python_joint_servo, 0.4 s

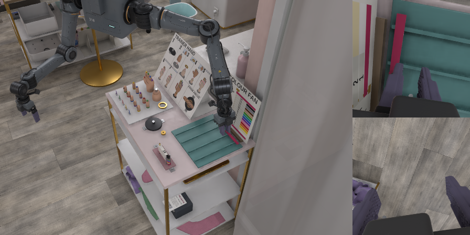R joints 16 1 4 76 -12 -92 8, 526 -261 696, 0 0 -100, 0 -100 0, 94. L joints 81 100 -108 69 -64 4 120, 191 792 839, -4 11 -99, 86 -50 -9, 24. Torso joints 476. Base. Camera 1297 1164 2097, -60 -36 -71, -51 86 0
right.servo_j([0.285, 0.010, 0.069, 1.325, -0.201, -1.611, 0.131])
right.gripper.move(0.094)
left.servo_j([1.420, 1.753, -1.888, 1.211, -1.124, 0.066, 2.103])
left.gripper.move(0.024)
torso.move(0.476)
base.move(0.000, 0.000, 0.000)

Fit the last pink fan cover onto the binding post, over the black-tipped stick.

left.servo_j([1.398, 1.773, -1.901, 1.180, -1.085, 0.080, 2.063])
